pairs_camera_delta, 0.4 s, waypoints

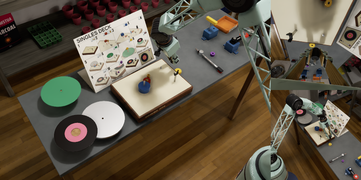R 217 -180 1567, 30 31 90, -62 -66 43, 32. Camera 1207, 1 -64 -76

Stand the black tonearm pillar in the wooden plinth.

position x=-69 y=+18 z=-9 rotation rx=-1.9 ry=+1.9 rz=-6.6 grip=-6
